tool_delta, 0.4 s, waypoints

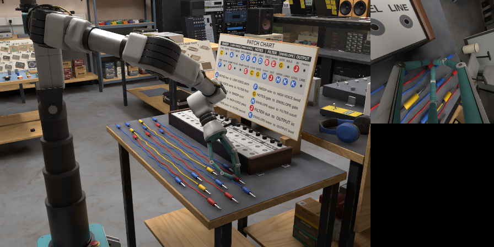R 159 590 1124, 40 73 -55, -49 -34 -80, 10, tips 0 -12 200, 7 4 199, -10 9 199. Base. Camera 607, -1 34 94, 100 2 0

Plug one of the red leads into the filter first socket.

R502501498500500500490t500504499i496498499m505495498 B500500500
